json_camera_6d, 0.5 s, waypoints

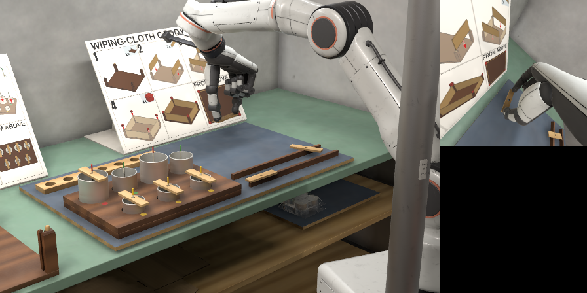R 16 -95 1848, 1 94 34, 61 -28 74, 33, tips 21 29 176, 21 104 178, 9 62 92, -15 59 82, -31 59 74. Base. Camera 1413, -1 -94 -34
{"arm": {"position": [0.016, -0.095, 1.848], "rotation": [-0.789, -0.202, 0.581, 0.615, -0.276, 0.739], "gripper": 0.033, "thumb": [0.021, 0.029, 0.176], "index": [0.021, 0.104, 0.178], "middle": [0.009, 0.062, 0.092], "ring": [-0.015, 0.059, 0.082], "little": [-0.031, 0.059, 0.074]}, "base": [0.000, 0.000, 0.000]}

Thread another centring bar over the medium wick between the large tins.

{"arm": {"position": [-0.033, -0.082, 1.751], "rotation": [-0.958, -0.084, 0.274, 0.287, -0.323, 0.902], "gripper": 0.018, "thumb": [0.021, 0.032, 0.176], "index": [0.021, 0.100, 0.177], "middle": [0.009, 0.062, 0.092], "ring": [-0.015, 0.060, 0.082], "little": [-0.030, 0.059, 0.074]}, "base": [0.000, 0.000, 0.000]}
